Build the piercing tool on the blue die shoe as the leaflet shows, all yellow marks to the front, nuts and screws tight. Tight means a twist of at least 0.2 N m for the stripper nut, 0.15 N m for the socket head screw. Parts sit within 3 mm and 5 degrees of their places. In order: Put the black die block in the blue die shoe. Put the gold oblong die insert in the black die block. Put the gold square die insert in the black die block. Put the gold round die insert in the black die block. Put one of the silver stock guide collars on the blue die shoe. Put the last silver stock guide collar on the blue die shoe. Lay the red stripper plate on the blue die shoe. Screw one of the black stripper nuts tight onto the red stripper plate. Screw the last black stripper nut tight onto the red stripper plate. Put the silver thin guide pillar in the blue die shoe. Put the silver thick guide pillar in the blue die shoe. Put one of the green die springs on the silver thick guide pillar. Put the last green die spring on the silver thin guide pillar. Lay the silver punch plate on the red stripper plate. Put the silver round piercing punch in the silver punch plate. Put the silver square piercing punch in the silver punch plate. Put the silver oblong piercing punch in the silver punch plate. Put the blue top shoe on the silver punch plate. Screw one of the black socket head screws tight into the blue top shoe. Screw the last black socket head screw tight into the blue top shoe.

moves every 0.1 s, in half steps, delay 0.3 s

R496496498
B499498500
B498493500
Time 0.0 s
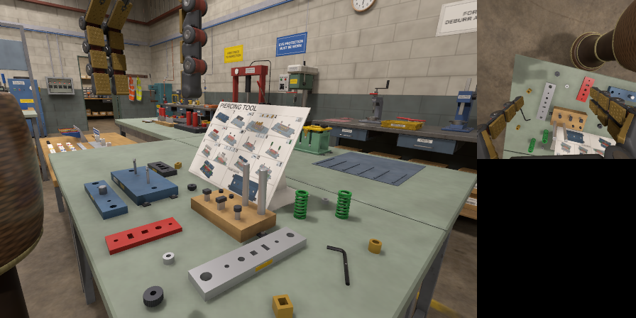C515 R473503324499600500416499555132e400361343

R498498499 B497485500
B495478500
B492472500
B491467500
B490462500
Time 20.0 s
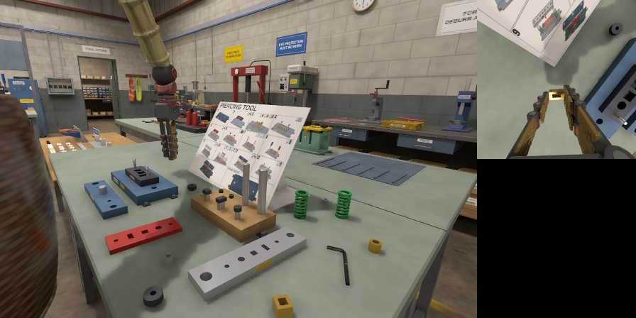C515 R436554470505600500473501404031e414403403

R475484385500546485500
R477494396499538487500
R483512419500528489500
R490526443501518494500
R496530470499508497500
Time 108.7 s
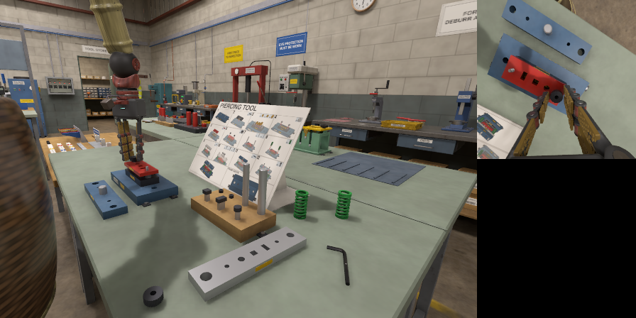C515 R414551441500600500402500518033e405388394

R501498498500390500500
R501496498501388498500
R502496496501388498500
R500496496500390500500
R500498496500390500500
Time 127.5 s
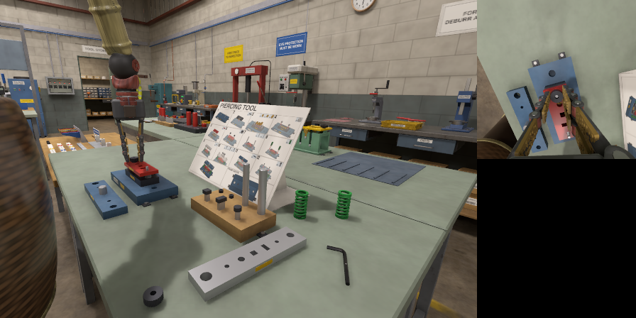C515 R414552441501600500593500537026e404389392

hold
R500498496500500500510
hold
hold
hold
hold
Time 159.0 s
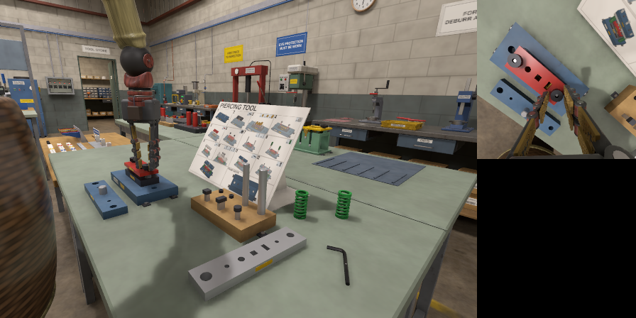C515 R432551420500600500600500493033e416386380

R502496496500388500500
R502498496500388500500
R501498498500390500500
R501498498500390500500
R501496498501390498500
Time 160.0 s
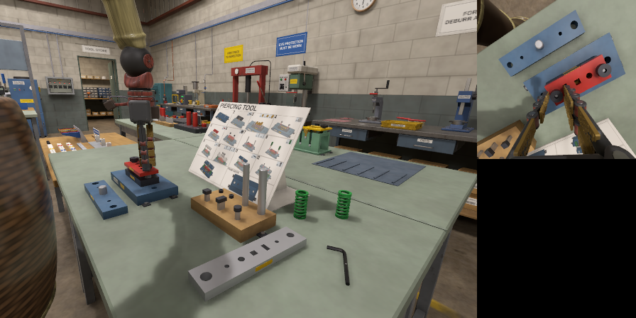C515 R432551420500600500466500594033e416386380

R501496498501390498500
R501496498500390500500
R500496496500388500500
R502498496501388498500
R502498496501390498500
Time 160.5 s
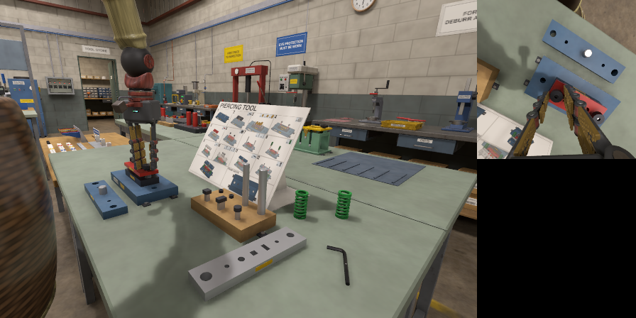C515 R432551421500600500402500517033e416386381

R501496498500390500500
R501496498498390499500
R501498498501390498500
R499498497500388500500
R500496496500388500500
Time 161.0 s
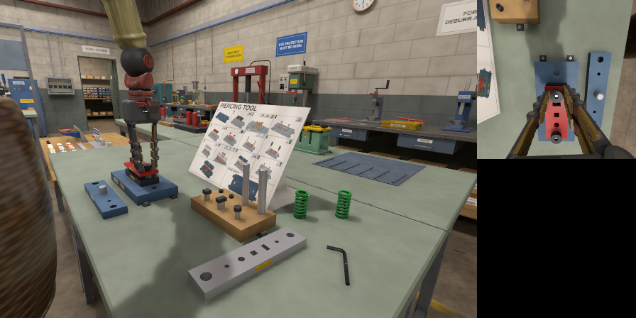C515 R432551420500600500436500424033e416386381

R499496497501390498500
R500498496501398498488
R502498496500436500500
R501496498500478500500
R501496498500496500500
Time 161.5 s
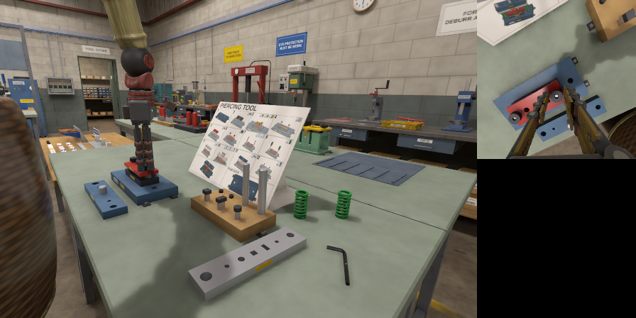C515 R432551420500600500524500403033e416386381

hold
hold
hold
hold
R501496498500508500493
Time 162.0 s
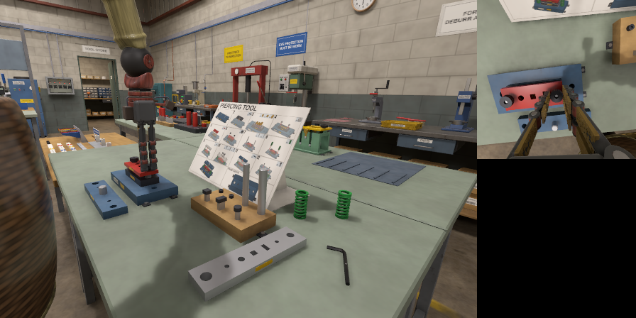C515 R432551420500600500560500420026e416386381

R501496498500548500504
R501498498500588500500
R502498496502606501500
R502498496502610501500
R502498496502612501500
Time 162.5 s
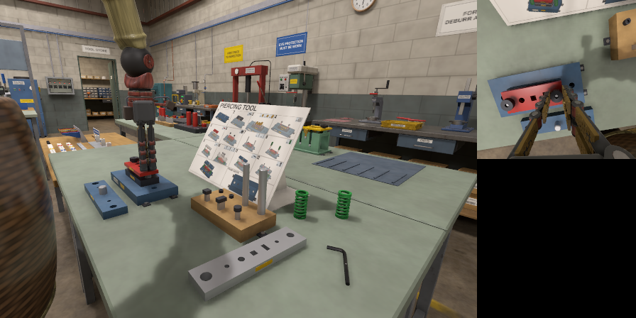C515 R432551420500600500547500412026e416386381

R502498496502612501500
R502496496502610501500
R502496496500610500500
R500496496499612502500
R500496496501612503500
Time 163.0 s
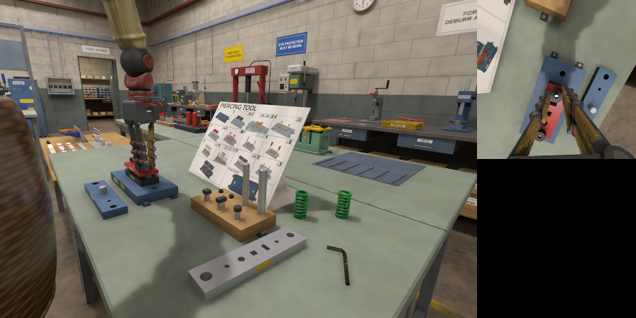C515 R432552420500600500448500414026e416386381

R500496496502610501500
R500498496500610500500
R500498496499612502500
R500498496501612503500
R500498496502610501500
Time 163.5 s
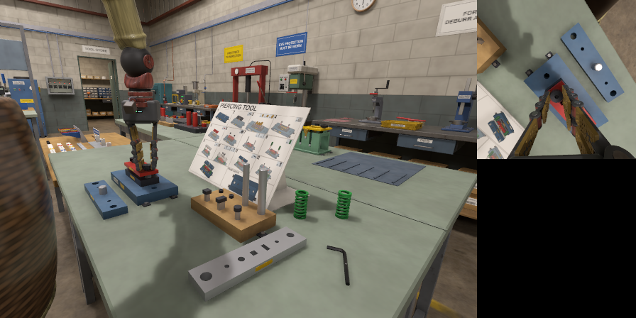C515 R432552420500600500400500501026e416386381

R500498496502610501500
R500496496501610503500
R500496496501612503500
R499496497500612500500
R499496497500610500500
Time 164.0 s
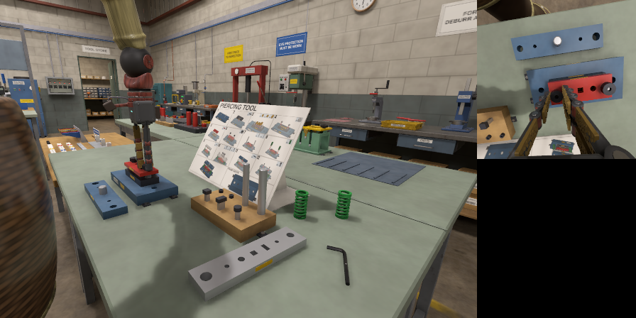C515 R432552420501600500442500582026e416386381

R499496497502610501500
R500496496502612501500
R500496496502612501500
R500496496502610501500
R500496496502610501500
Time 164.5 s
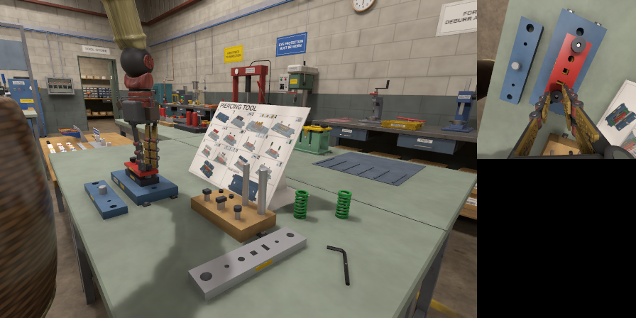C515 R432552420500600500551500586026e416386381

R499496497500604500500
R499496497499566502500
hold
hold
R500496496500500500510
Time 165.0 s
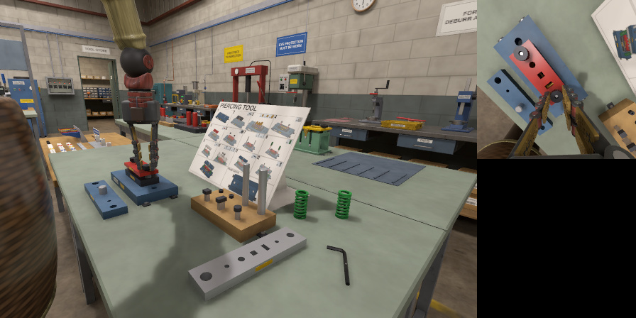C515 R432552420500600500599500510026e416386381

R500496496500500500507
hold
hold
hold
hold
R503498499500492500500
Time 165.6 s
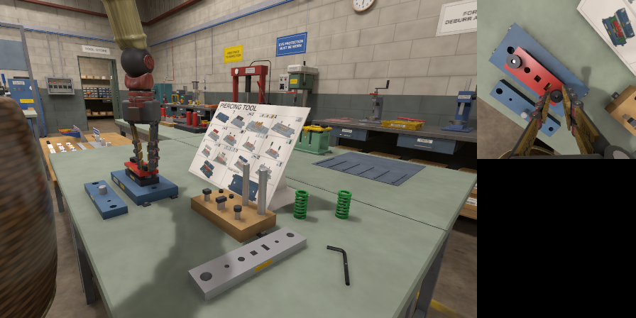C515 R432552420500600500600500491026e416386381

R503498499500454500500
R501496498500412500500
R499496497500392500500
R499496497500390500500
R502498496500390500500
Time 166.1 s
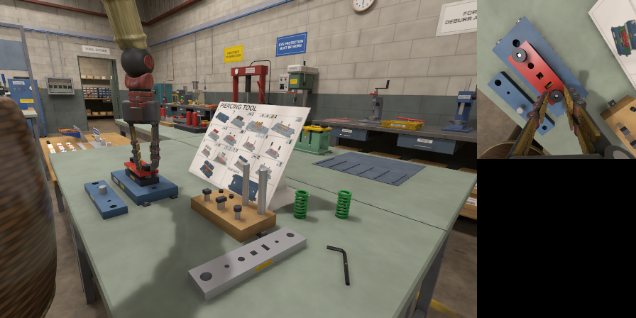C515 R432552420500600499599500515033e416386381

R502498496500390500500
R502496496500388500500
R501496498501388498500
R501496498501390498500
R500498496500390500500
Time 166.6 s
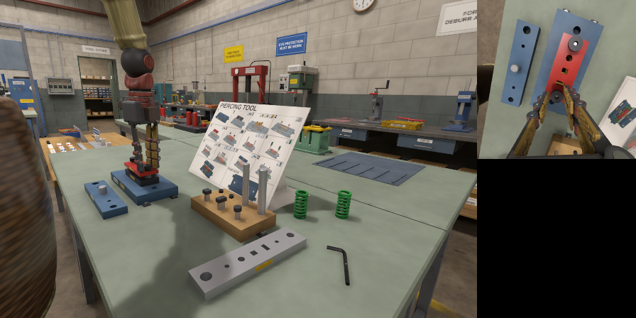C515 R432552420500600499537501593033e416386381

R501496498500390500500
R501496498500390500500
R501496498500388500500
R502498496500388500500
R502498496501390498500
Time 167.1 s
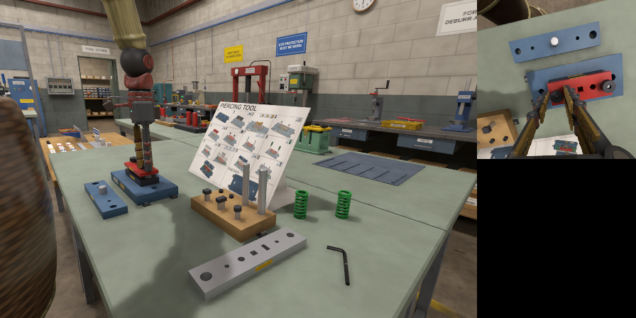C515 R432552420500600500438500579033e416386381

R501498498501390498500
R501496498498390499500
R501496498498390499500
R501496498500388500500
R500498496500388500500
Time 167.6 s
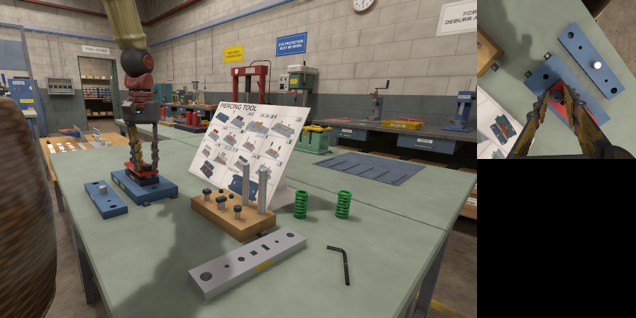C515 R432552420500600500401500486033e416386381

R500496496501390498500
R499496497501390498500
R501496498500390500500
R501498498500390500500
R501498498500390500500
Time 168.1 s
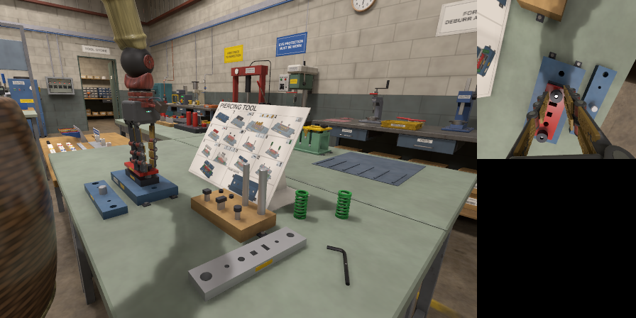C515 R432552420500600500462500407033e416386381

R499496497500396500467
R500496496500434500500
hold
hold
hold
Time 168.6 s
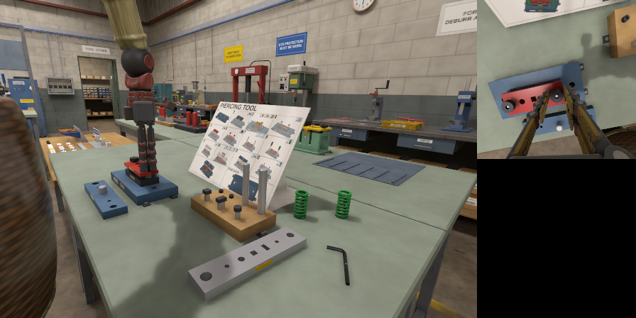C515 R432552421500600500556500417033e416386381

hold
R501496498500508500500
R501496498500546500500
R502496496500588500500
R502496496500606500500
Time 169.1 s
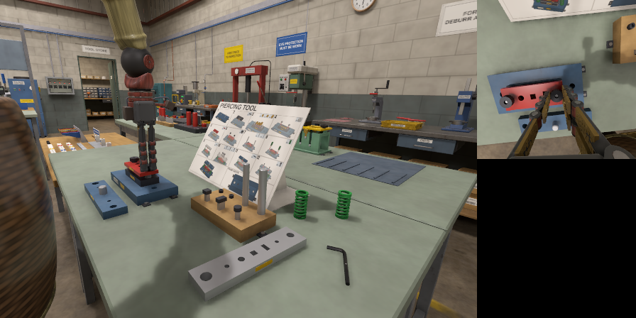C515 R432552420500600500559500419025e416386381

R502496496500610500500
R502496496500612500500
R502496496502612501500
R502496496502610501500
R502496496500610500500
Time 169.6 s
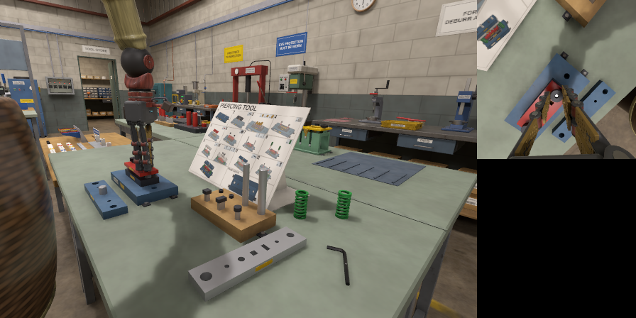C515 R432552421500600500477500403025e416386381

R502496496500610500500
R500496496500612500500
R501496494502612501500
R501496494502610501500
R500496496499610502500
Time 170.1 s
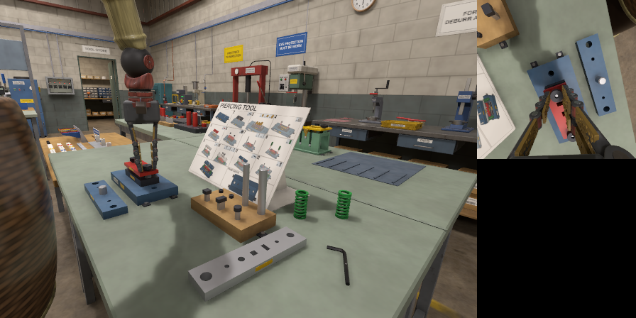C515 R432552421500600500404500470025e416386381

R500496496499612502500
R500496496501612503500
R500496496502610501500
R500496496502610501500
R499496497502612501500
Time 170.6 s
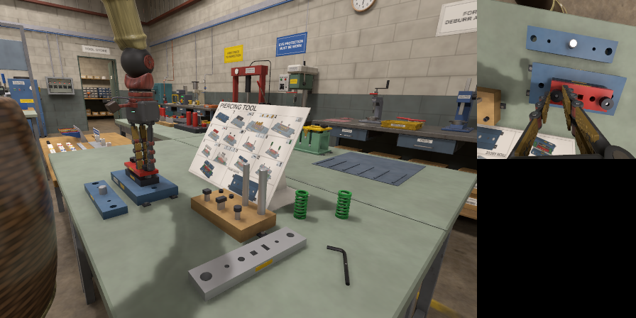C515 R432552420500600500427500568025e416386381

R499496497501612503500
R499496497501612503500
R499496497500612500500
R502496496500612500500
R501496498502612501500
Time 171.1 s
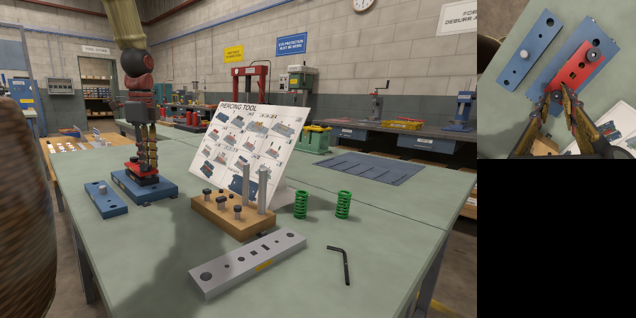C515 R432552420500600500522500598026e416386381

R499498497502612501500
R502498496500612500500
R501498498500604500500
R499498497500566500500
hold
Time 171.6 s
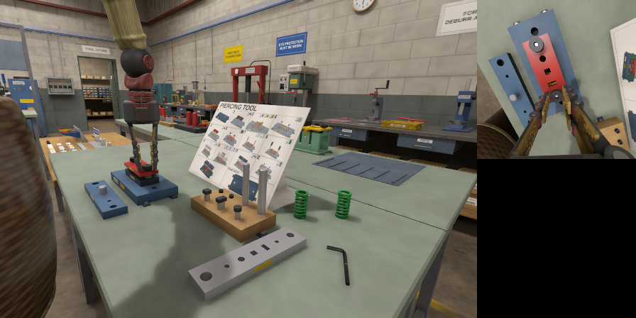C515 R432552420500600500595500530026e416386381

R502496496
hold
R500496496500502500511
hold
hold
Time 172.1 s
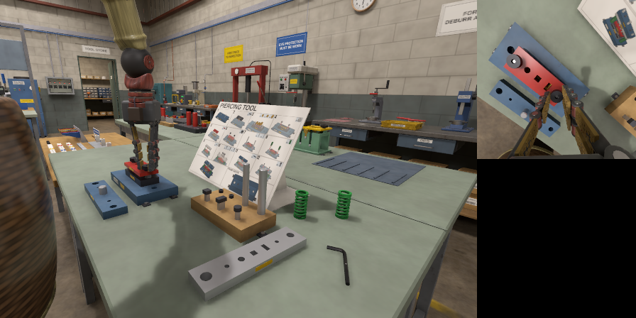C515 R432552420500600500600500491025e416386381

hold
hold
hold
hold
hold
R501488498
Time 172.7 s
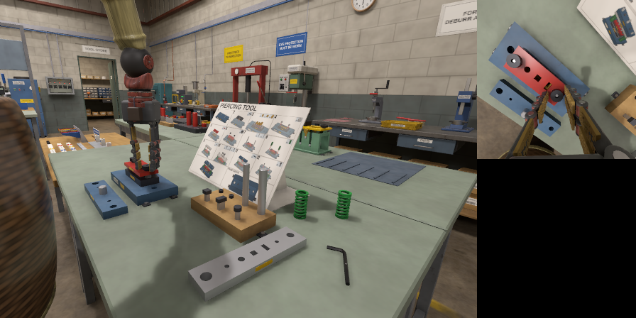C515 R432552420500600499600500491036e416386381

R503476497502500501495
R510460491502498501500
R523448486500496500500
R548446475500494500500
R574450464500490500500
R593456455498488499500
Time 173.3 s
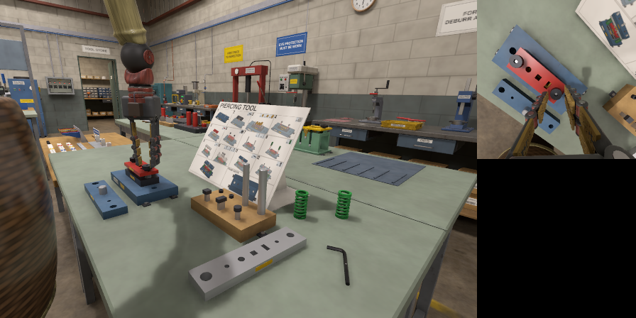C515 R433548420500600500600500491036e416383378

R601462452498484499500
R604466451498482499500
R605470449499482497500
R606472450499482497500
R607476448498482499500
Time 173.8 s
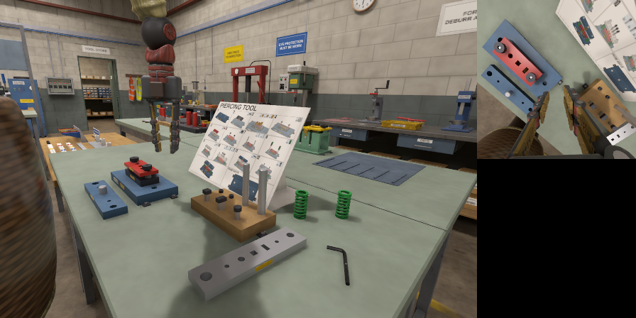C515 R453535411499600500600501501031e424375366

R607480448498482499500
R607482448499482497500
R599488451499484497500
R591496456499486497500
R572510464497488497500
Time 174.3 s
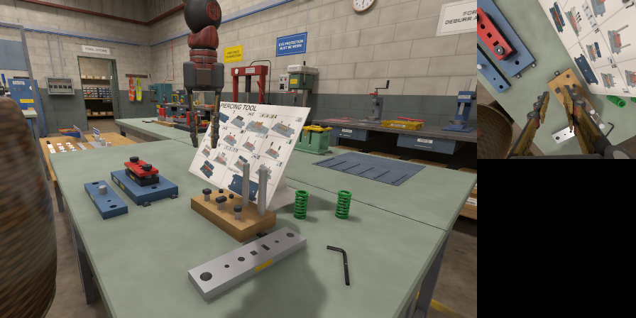C515 R479529399499600501599501516031e436374356

R552518475499492497500
R528520486499496497500
R509518495
R498510499
hold
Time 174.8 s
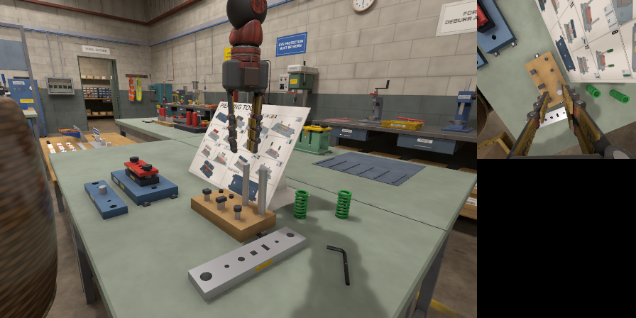C515 R504530388499600501596501530031e448379352

R496496498500500500500
hold
hold
hold
hold
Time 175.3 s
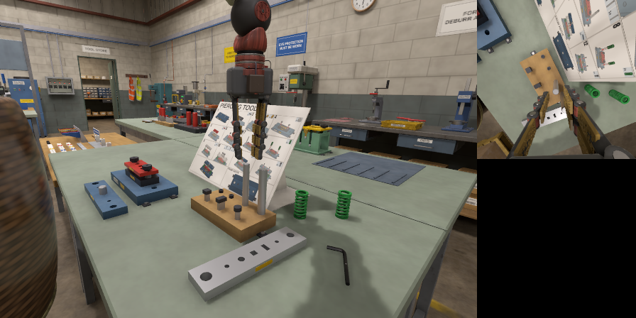C515 R505533387500600500595500530031e450381352

R496496500
R493498501
hold
hold
hold
R496514500
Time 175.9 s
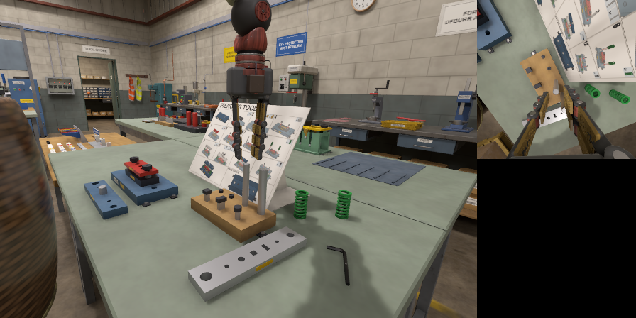C515 R505533387500600500595500530031e449381352

R493534501
R494540499
R497532501
R498528499
R496526498
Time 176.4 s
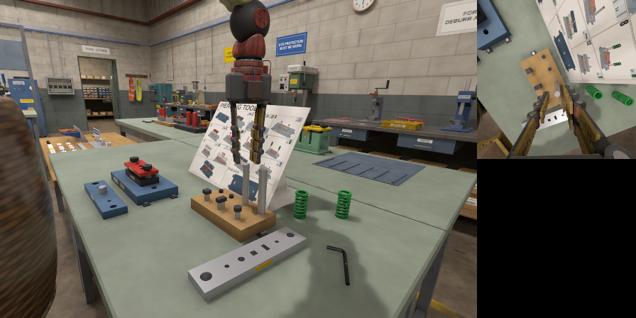C515 R504537387499600500595501530031e451383354

R496516498
hold
hold
R496496498500500500476
hold
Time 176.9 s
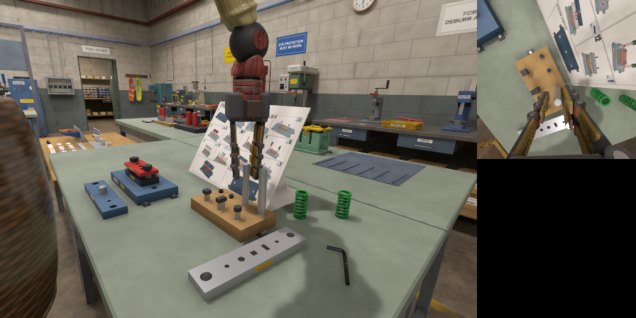C515 R504545387499600500595501530031e455388356

hold
hold
hold
hold
hold
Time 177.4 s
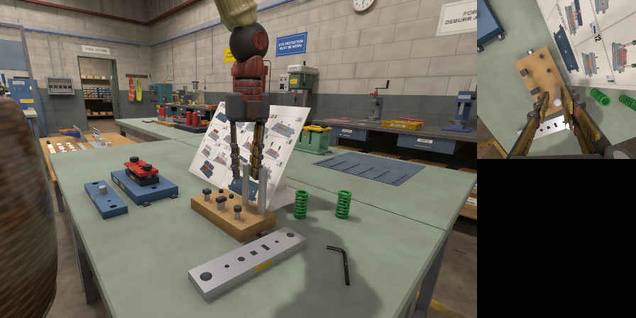C515 R505545387499600500595501530031e455388356

hold
hold
hold
hold
hold
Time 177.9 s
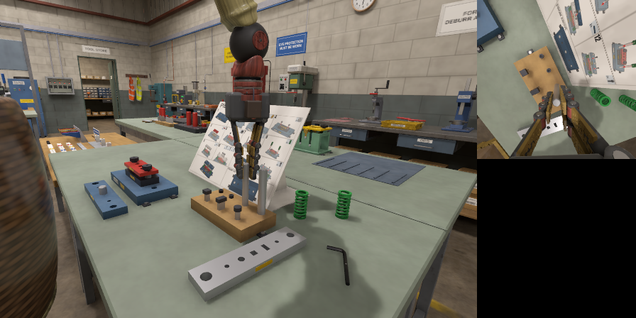C515 R505545387499600500595501530015e455388356

R497486501
R497474501
R496456498
R491442501
R470432509501496498500
R446428518500492500500
R418444528500486500500
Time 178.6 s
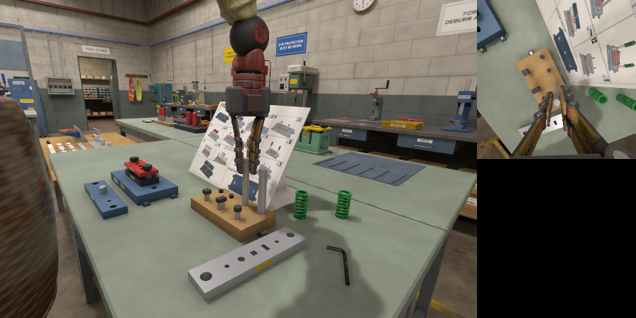C515 R505541388500600500595500530014e453385355

R401462538500482500500
R393480541499480502500
R393486541499480502500
R392494538499480502500
R390498538501478503500
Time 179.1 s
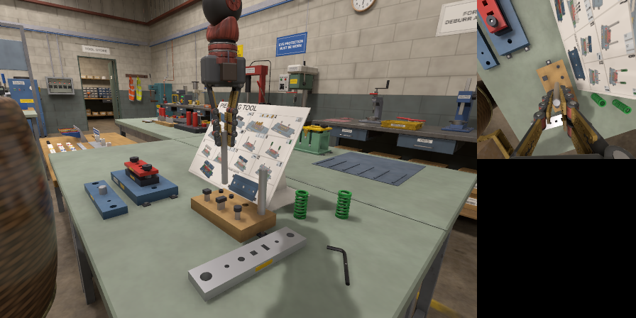C515 R488526393501600500592499539014e437373353

R390504538501478503500
R394508539501480503500
R402518536501482503500
R415528531501486503500
R439538521501490503500
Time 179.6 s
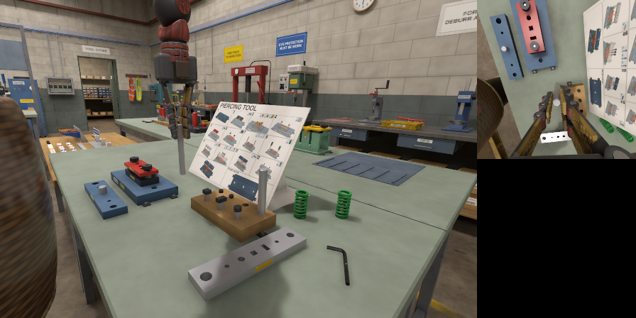C515 R459525404501600499583500556014e422369357

R464540513502494501500
R486534503
R496522498
R502508496
hold
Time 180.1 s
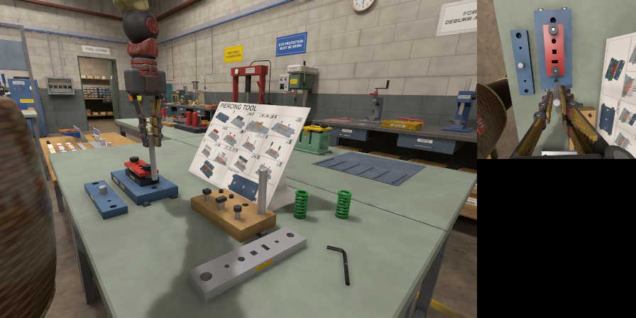C515 R439534412501600499575500566014e416373366

hold
R499496497
hold
hold
R503496497
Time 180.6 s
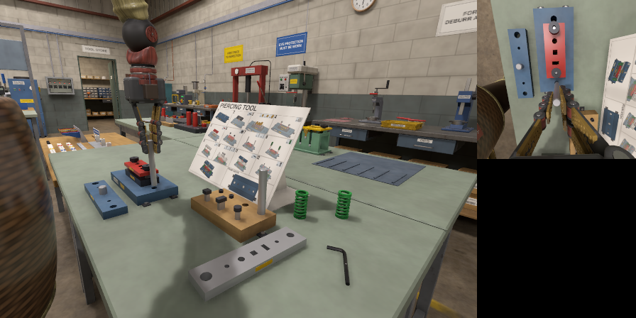C515 R439537412500600500575500566014e416375368

R504496495
R504496495
hold
hold
hold
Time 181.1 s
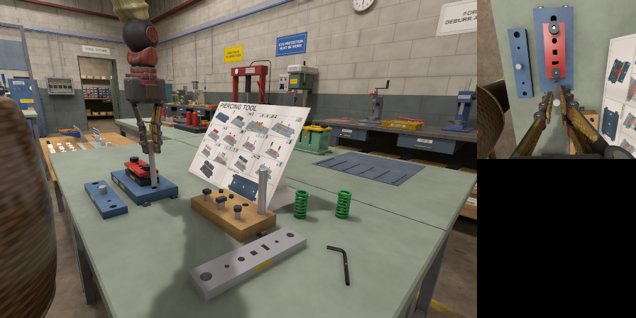C515 R439537412500600500575500566014e417375368

R499498497
R499502497
R499502497
R501500498
R501500498
R502500496
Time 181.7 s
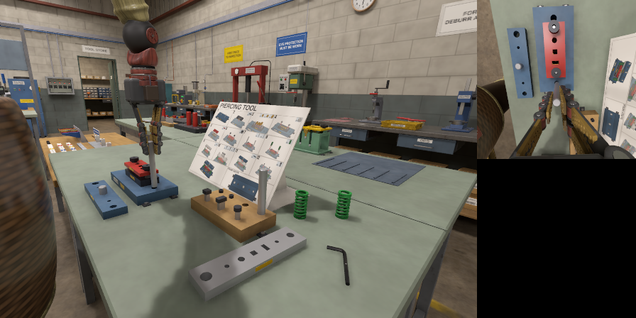C515 R439538412500600500575500566014e417375369

R500500496
R499500497
R501502498
R501504498
R502506496
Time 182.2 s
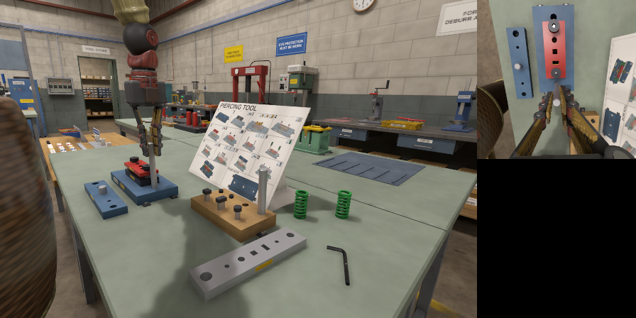C515 R439539412500600500575500566014e417376369

R502506496
R502506496
R499506497
R499504497
R501504498
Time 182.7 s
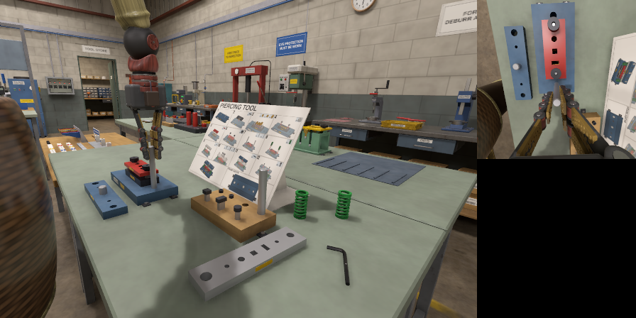C515 R439542412500600500575500566014e418378371

R502502496
hold
hold
R499496497500500500511
hold
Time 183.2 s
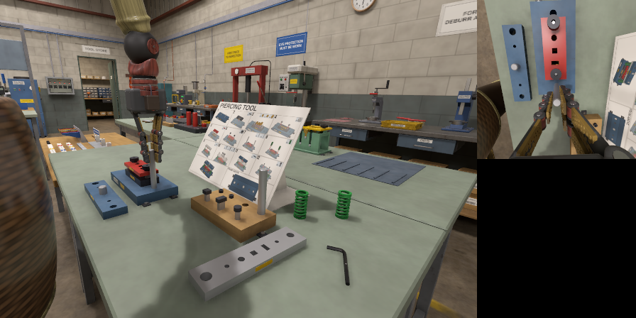C515 R439544412500600500575500566014e419379372

hold
R502496496
hold
hold
hold
